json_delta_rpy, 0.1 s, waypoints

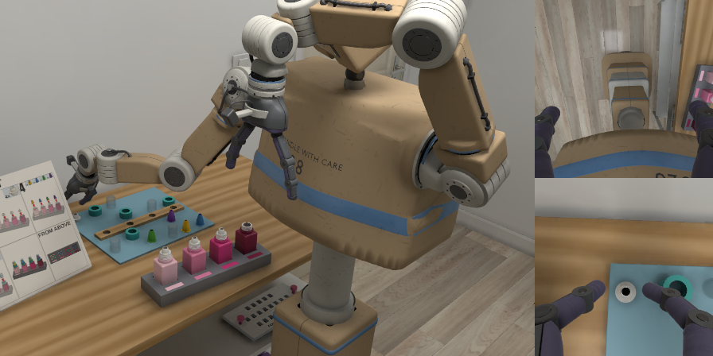R 189 -808 69, 0 -55 -84, -100 1 0, 37, tips 0 -27 146, 0 26 146. L 283 19 509, 0 0 -100, 0 -100 0, 126, tips 0 75 146, 0 -74 147. Base. Camera 983 678 973, -66 -61 -44, -70 71 7

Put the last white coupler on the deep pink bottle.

{"right": {"position": {"x": -2.8, "y": 0.9, "z": -20.7}, "rotation": {"roll": 0.0, "pitch": 0.0, "yaw": 0.2}, "grip": 0.30, "thumb": {"thumb_x": 0.0, "thumb_y": 0.7, "thumb_z": -0.1}}, "left": {"position": {"x": 0.6, "y": -0.1, "z": -0.1}, "rotation": {"roll": -0.1, "pitch": 0.0, "yaw": 0.0}}, "base": {"forward": 0.4, "left": 0.0, "turn_left": 0.0}}
